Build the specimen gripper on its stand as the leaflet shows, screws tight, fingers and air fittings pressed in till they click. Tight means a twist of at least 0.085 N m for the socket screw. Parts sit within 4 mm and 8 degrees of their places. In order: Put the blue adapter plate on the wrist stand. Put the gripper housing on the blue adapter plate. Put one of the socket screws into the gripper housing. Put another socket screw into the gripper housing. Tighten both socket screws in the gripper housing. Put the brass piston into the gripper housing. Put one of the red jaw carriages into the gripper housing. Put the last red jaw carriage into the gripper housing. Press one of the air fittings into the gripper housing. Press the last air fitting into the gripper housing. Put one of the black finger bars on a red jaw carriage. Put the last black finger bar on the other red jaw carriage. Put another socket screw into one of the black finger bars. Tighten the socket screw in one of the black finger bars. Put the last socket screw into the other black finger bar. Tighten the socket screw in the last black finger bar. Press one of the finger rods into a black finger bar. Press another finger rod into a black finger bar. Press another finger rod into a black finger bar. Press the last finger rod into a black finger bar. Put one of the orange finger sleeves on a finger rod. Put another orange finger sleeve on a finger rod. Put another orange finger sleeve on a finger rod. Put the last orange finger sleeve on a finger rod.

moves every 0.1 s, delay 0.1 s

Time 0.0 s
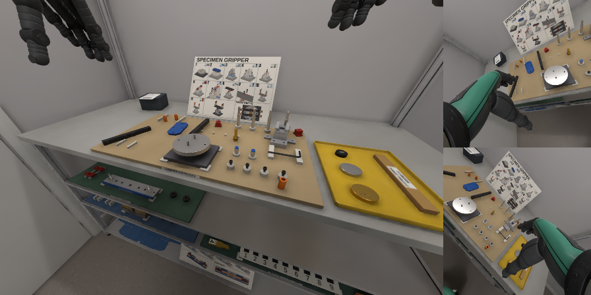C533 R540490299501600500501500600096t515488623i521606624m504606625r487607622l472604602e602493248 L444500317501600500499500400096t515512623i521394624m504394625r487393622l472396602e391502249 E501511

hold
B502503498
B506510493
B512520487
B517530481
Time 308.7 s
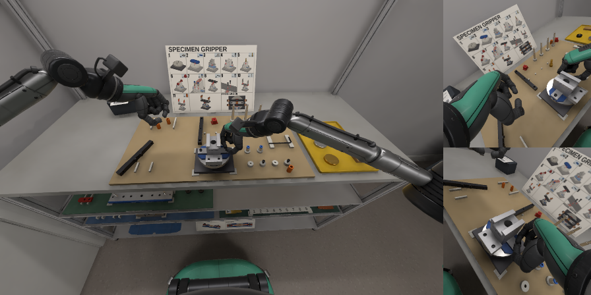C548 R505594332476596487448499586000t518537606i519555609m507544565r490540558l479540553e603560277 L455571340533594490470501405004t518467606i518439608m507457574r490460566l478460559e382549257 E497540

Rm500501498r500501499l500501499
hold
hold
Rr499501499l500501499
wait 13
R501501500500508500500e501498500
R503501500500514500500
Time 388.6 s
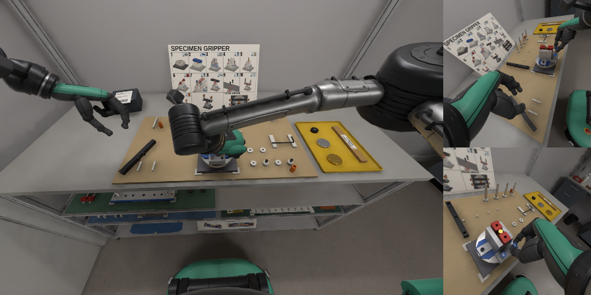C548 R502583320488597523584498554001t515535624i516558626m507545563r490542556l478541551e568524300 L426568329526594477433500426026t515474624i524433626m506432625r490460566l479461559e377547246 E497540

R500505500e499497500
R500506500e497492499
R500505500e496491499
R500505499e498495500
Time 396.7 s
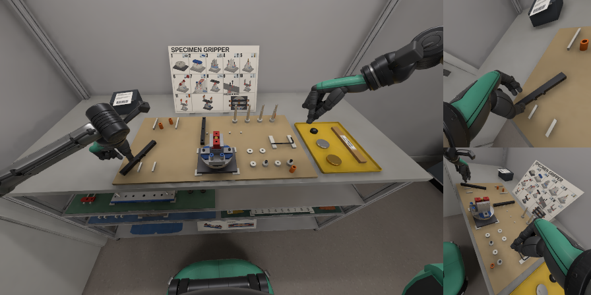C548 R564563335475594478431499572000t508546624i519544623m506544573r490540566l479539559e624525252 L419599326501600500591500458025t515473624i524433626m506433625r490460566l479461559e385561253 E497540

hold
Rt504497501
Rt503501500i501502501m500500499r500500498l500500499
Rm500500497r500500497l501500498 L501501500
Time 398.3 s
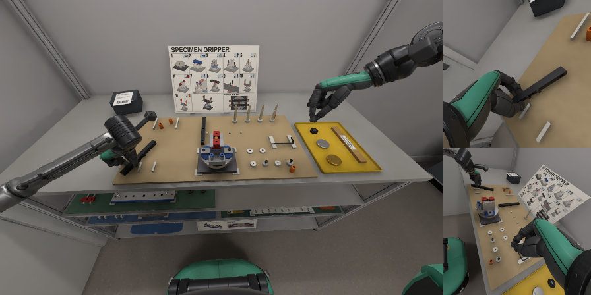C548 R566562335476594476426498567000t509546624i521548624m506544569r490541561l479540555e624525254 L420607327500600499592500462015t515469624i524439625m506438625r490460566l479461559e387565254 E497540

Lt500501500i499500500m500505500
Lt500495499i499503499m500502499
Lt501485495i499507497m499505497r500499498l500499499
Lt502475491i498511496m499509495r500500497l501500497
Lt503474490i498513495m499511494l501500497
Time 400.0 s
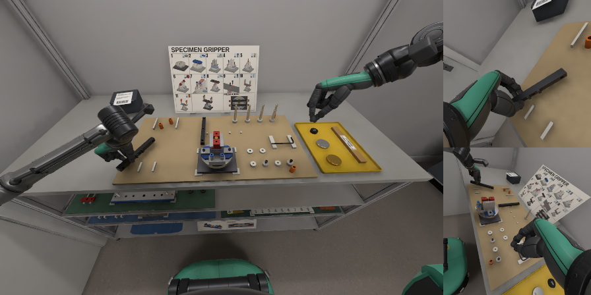C548 R566562335476594476426498567000t509546624i521548623m506544569r490541561l479540555e624525254 L420601327500600499592500462010t515467624i524441625m507441625r490459557l478459551e387563255 E497540

L500478504e498486508
L504469509502501501500e496475514
L507467513505503503500e498472516
L510471514509506506500e501481513
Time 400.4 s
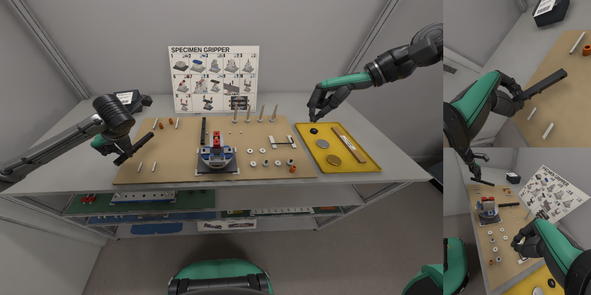C548 R566562335476594476426498567000t509546624i521548623m506544569r490541561l479540555e624525254 L421593329499600500592501461010t515467624i524441625m507441625r490457556l478458550e386558258 E497540

L512477514512508508500
L514483515513509508500
L514485516514509508500
Ri501500500 L515486516514509509500
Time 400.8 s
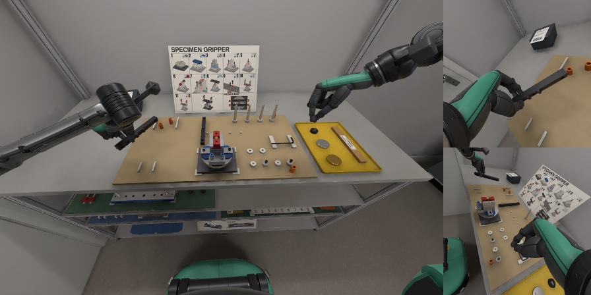C548 R566562335476594476426498567000t509546624i521548623m506544569r490541561l479540555e624525254 L425583336489598516587517453010t515467624i524441625m507441625r490457556l478458550e387553263 E497540

Rt502500500 L517485514514509509500
L518486512514509509500
L518488510513509509500
L518489508513509509500
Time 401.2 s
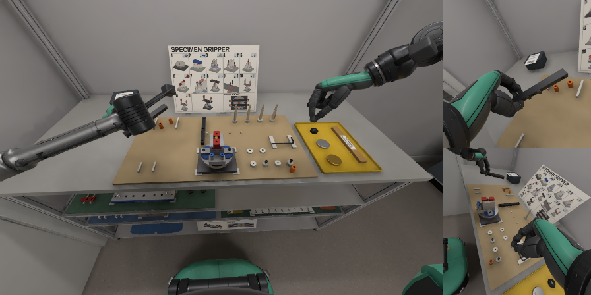C548 R566562335476594476426498567000t510545623i522548623m506544569r490541561l479540555e624525254 L432577343480591537576539448010t515467624i524441625m507441625r490457556l478458550e390553266 E497540

L517490505514509509500
Rt502501500 L517492503514509509500e501499502
Ri499500500 L518493502514509508500
L518494500513509508500
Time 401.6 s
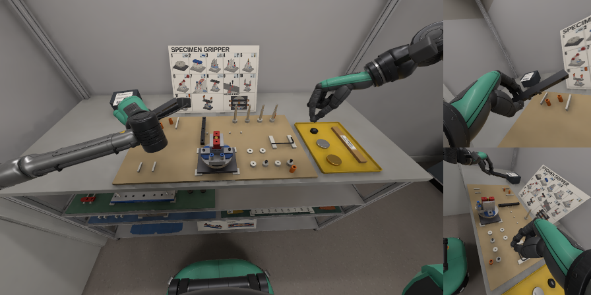C548 R566562335476594476426498567000t510545623i522548623m506544569r490541561l479540555e624525254 L439572347474578557562559448010t514467624i524442625m507441625r490457556l478458550e391553268 E497540

L518494499513510509500
L518494497514510509500
L518495496514509509500
L519496496513509509500
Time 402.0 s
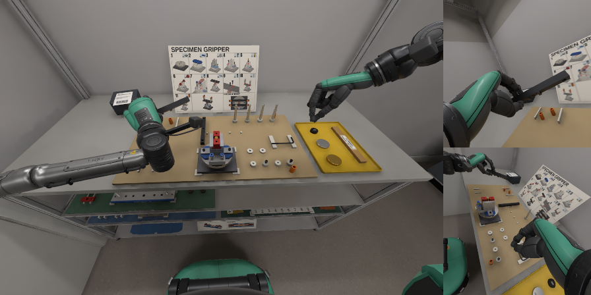C548 R566562335476594476426498567000t509546623i521548623m506544569r490541561l479540555e624525254 L447569347474561575545576454010t514467624i524442625m507441625r490457556l478458550e392554268 E497540

L519497495513509508500t505476491e503501502
L519498494514509508500e503501502
L519498492514509509500e503503502
L523499489513509509500e505505504
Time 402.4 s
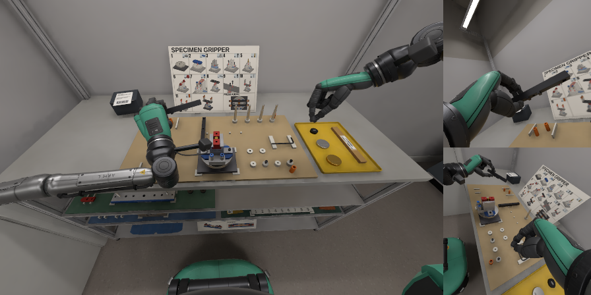C548 R566562335476594476426498567000t509546623i521548623m506544569r490541561l479540555e624525254 L456567346478541588529589465010t514467624i524442625m507441625r490457556l478458550e393556269 E497540

L528500486513510509500e508506506
Rt502500500 L534502480513510509500e513509508
Ri501500500 L538504474513509509500e517511510
L539505470513509508500e518517507
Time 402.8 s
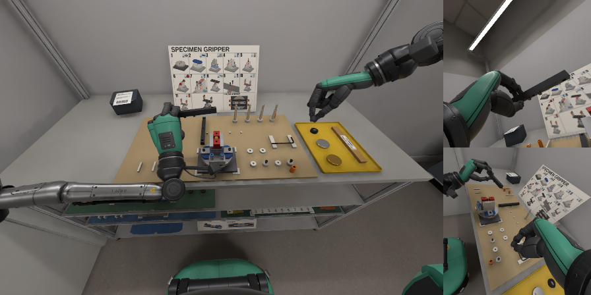C548 R566562335476594476426498567000t509545623i521548623m506544569r490541561l479540555e624525254 L468566340487521597511597481011t514467624i524442625m507441625r490457556l478458550e397558271 E497540

Re499496500 L536507471512508507500e517521502
L528511477509506506500e514519500
L519512485506504504500e511517497
L512514491e507518494
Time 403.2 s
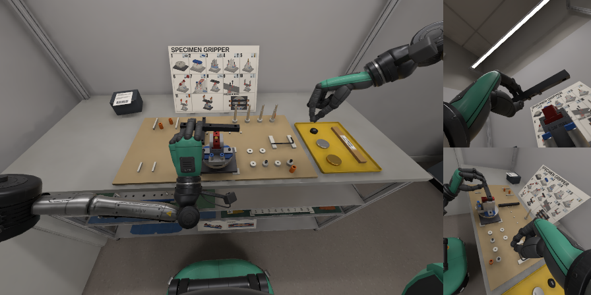C548 R566562335476594476425498567000t510545623i522548623m506544569r490541561l479540555e624524254 L484569328497503600499600497011t514467624i524442625m507441625r490457556l478458550e404566273 E497540

Ri499500500 L507514494
Rt502501500 L503509497
hold
hold
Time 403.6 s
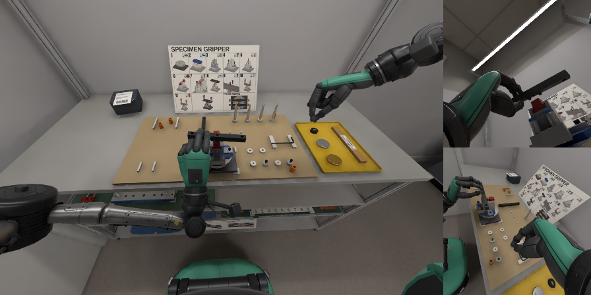C548 R566562335476594476426498567000t510545623i521548623m506544569r490541561l479540555e624524254 L487574325498501600497600499011t514467624i524442625m507441625r490457556l478458550e407571271 E497540

hold
L500501500500500498500
L500502500500499497500t506475490m498512494e503508495
L499503500500498496500e504512492
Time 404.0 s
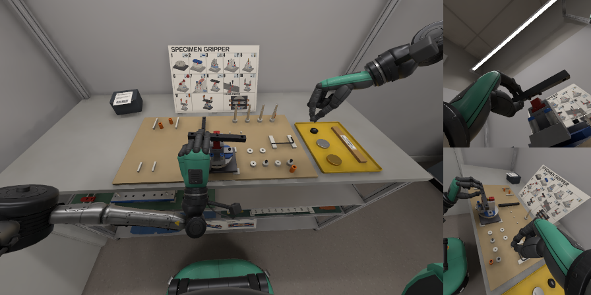C548 R566562335476594476426498567000t510546623i521548623m506544569r490541561l479540555e624524254 L487575326498501600499600499011t514467624i524442625m507441625r490457556l478458550e407572271 E497540

L499503500500498496500
L499502500500498496500e504510494
L499502501500498496500
Rt502500500
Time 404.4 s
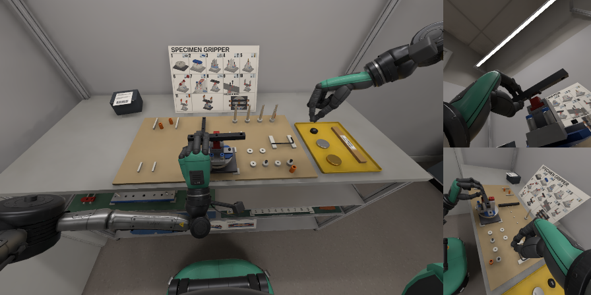C548 R566562335476594476426498567000t510546623i521548623m506544569r490541561l479540555e624524254 L487576326495501600505600499011t515467624i524442625m505441625r490457556l478458550e409576269 E497540

hold
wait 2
Ri501500500 L500500499499501501500
L500500499499501502500
L500500500
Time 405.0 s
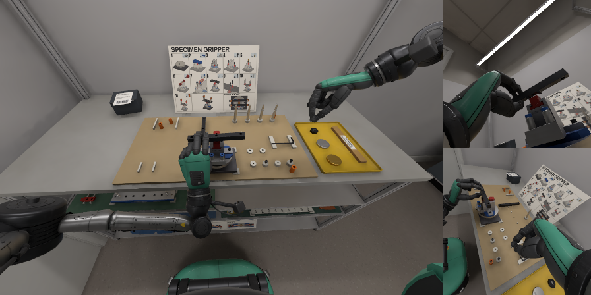C548 R566562335476594476426498567000t509545623i521548623m506544569r490541561l479540555e624524254 L487577326495502600505600498011t515467624i524442625m505441625r490457556l478458550e409577268 E497540

L500501500500500502500
L500501500499501502500
L499501500
Rt502501500i499500500 L499502500
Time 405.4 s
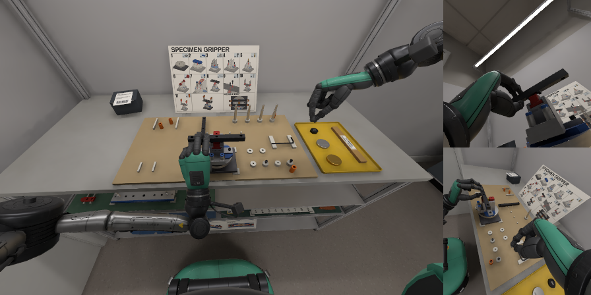C548 R566562335476594476426498567000t510545623i522548623m506544569r490541561l479540555e624524254 L487577326496503600502600497011t515467624i524442625m505441625r490457556l478458550e408577268 E497540

L500504500t505475490m500511495
L500504499
L500503499
hold
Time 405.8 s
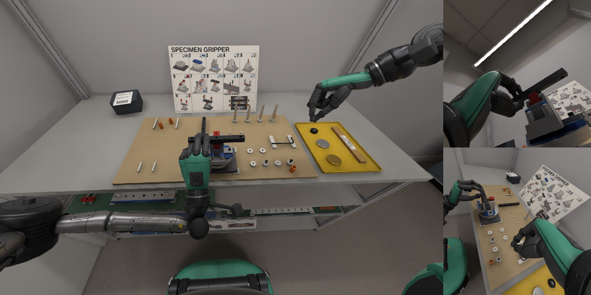C548 R566562335476594476426498567000t510545623i521548623m506544569r490541561l479540555e624524254 L487578326496503600502600497011t515467624i524442625m506441625r490457556l478458550e408577267 E497540

L500499500
Lt503476491
hold
hold
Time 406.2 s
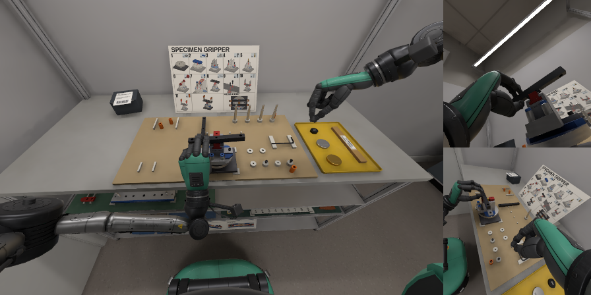C548 R566562335476594476426498567000t510545623i521548623m506544569r490541561l479540555e624524254 L487579326496503600502600497011t516467624i524441625m506442625r490457556l478458550e408577267 E497540

hold
L500500500
hold
L501499500
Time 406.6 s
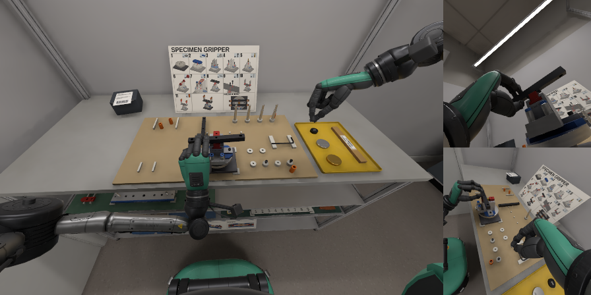C548 R566562335476594476426498567000t510545623i521548623m506544569r490541561l479540555e624524254 L487579326496503600502600497011t516467624i524441625m506442625r490457556l478458550e408577267 E497540

Lt502478492i498512496m499509496
L500499500t501490497i499505498m500504498
Lt501500500i500499500m501500500
Ri501500500 Lt501501500m500499500
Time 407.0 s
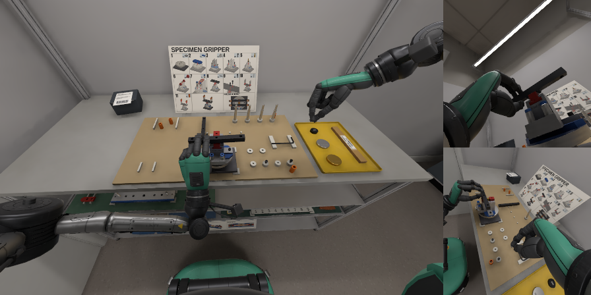C548 R566562335476594476426498567000t510545623i521548623m506544569r490541561l479540555e624524254 L487578326497503600502600497012t515467624i524441625m506441625r490457556l478458550e408577267 E497540

Lt501501500i500498500m500499500
Lt500502500i500498500m500498500
Lt500503500i500496500m500496500
Rt501500500 Lt500507500i500492500m500491500r500502504l500501504
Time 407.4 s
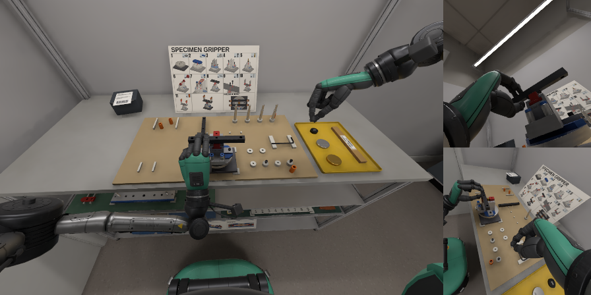C548 R566562335476594476426498567000t510546623i522548623m506544569r490541561l479540555e624524254 L487578326497503600502600497017t516470624i524438625m506438625r490457556l478458550e408577267 E497540

Ri499500500 Lt500505500m500493500r500501504l500501503
Li500496500m500496500r500502507l501502505
Lr500500504l500501502
Rt502501500 L500499495r500500503l500500502
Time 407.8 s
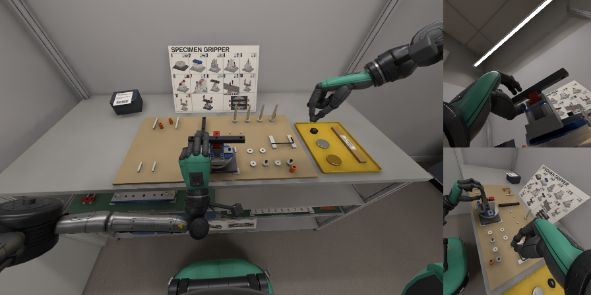C548 R566562335476594476426498567000t509545623i521548623m506544569r490541561l479540555e624524254 L487578326496503600502600497029t515475624i524431625m506431625r490459562l478460555e408577267 E497540

L500499489r500500502l500500502
L500500485r500500502
L501500485
L501500490r500501501l501500502e499505493
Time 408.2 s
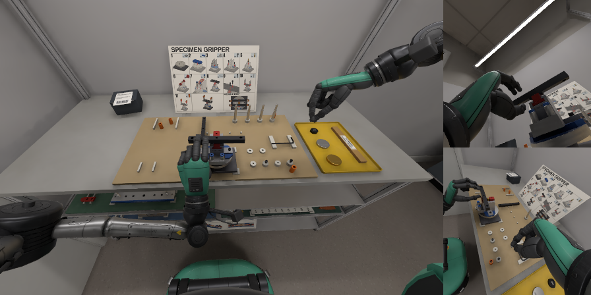C548 R566562335476594476426498567000t510546623i521548623m506544569r490541561l479540555e624524254 L487578321496503600502600497030t515476624i524431625m506431625r490459565l478460557e408578266 E497540

L500500496r500501501
hold
Ll500501501
L500499500
L499491499
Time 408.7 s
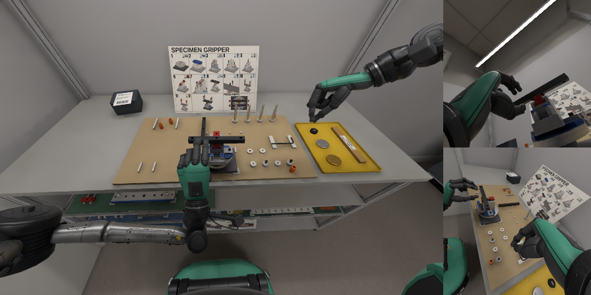C548 R566562335476594476426498567000t510546623i521548623m506544569r490541561l479540555e624524254 L487579319497503600502600497030t515476624i524431625m506431625r490460566l479461559e407579264 E497540

L498481499
L495470503497500500500
L492462510493500501500
L489465523485500501500e484478506
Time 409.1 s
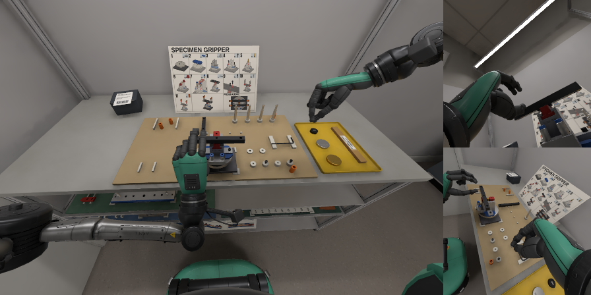C548 R566562335476594476426498567000t510546623i521548623m506544569r490541561l479540555e624524254 L486569321496506600502600494030t515476624i524431625m506431625r490460566l478461560e405577265 E497540

L488475536475499500500e486476508
L489484543470500500500e489476509
L490488544468500501500e493476511
L491494542468502502500e495476511
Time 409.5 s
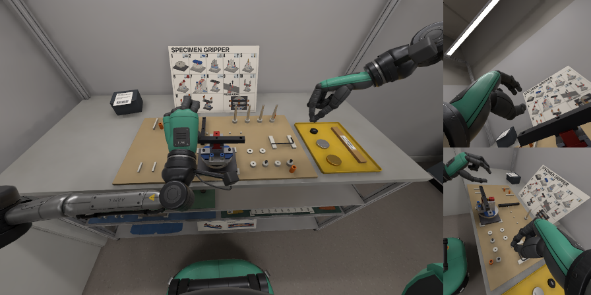C548 R566562335476594476426498567000t510546623i521548623m506544569r490541561l479540555e624524254 L481561336496542591502591458030t515476624i524431625m506431625r490460566l478461560e399567268 E497540

L492498540469505502500e495475511
L493503537470508503500e495475510
L495507536470510503500e499476511
L496510535470511503500
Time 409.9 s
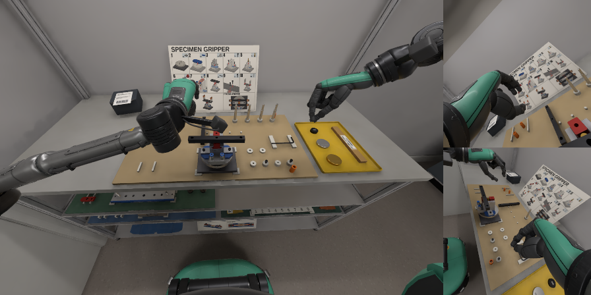C548 R566562335476594476426498567000t510546623i521548623m506544569r490541561l479540555e624524254 L478562352500578563493563422030t515476624i524431625m506431625r490460566l478461560e397557272 E497540

L497512534470512503500t500499500i500501500m500501500
L498514531472513503500t500497500i500502500
L499515528474514503500t500499500i500501500
L500518522481520503500t500496499i500502499m500502499
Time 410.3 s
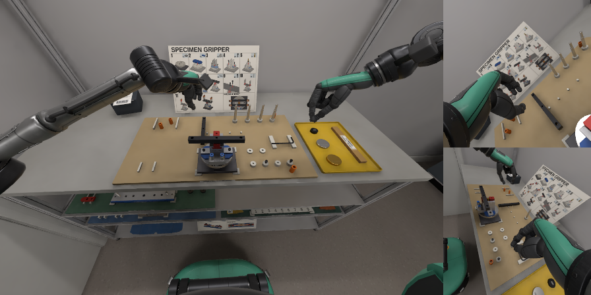C548 R566562335476594476426498567000t510546623i521548623m506544569r490541561l479540555e624524254 L477568364504597524475524406027t515474624i524433625m506432625r490460566l478461560e401548279 E497540

L501521515490527503500t499500500i500501500m500501500
L501524510495530503500t500497500i500502500m500501500
L501525507497531502500t500492498i499504499m500503499r500500498l501499498
L502526506497532502500t500501500i500499500m500500501r500500501l501500500
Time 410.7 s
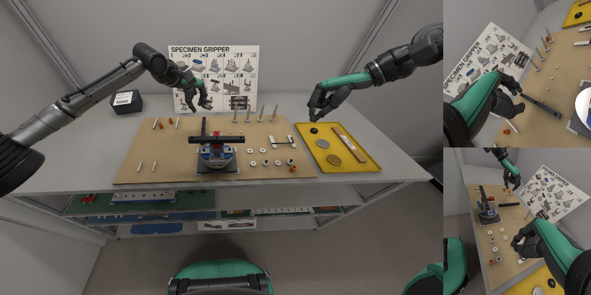C548 R566562335476594476426498567000t510546623i521548623m506544569r490541561l479540555e624524254 L478577369505600507439508421023t515472624i524434625m506433625r490460566l479461560e407548284 E497540

L503526506497532503500m500499501r500500501
L503524506498531504500l500500501
L503523505499531505500
L503522504499530505500
